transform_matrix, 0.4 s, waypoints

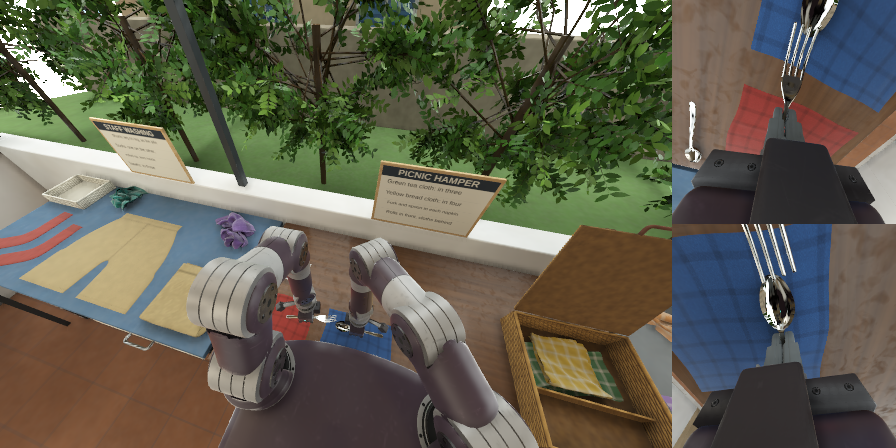R 305 17 41, 0 0 -100, 100 5 0, 5. L 291 199 83, 1 0 -100, -98 -21 -1, 7. Base. Head 15 48. Camera 19 22 961, 64 17 -75, 26 -97 0
right matrix: -0.049 0.999 0.004 0.305 0.999 0.049 -0.001 0.017 -0.001 0.004 -1.000 0.041; gripper: 0.005
left matrix: 0.214 -0.977 0.006 0.291 -0.977 -0.214 0.002 0.199 0.000 -0.006 -1.000 0.083; gripper: 0.007
base: 0.000 0.000 0.000
head: 0.262 0.839

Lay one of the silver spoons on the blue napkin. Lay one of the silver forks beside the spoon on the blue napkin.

right matrix: -0.045 0.999 0.003 0.300 0.999 0.045 0.000 0.017 0.000 0.003 -1.000 0.022; gripper: 0.000
left matrix: 0.035 -0.999 0.001 0.288 -0.999 -0.035 -0.001 0.194 0.001 -0.001 -1.000 0.079; gripper: 0.000
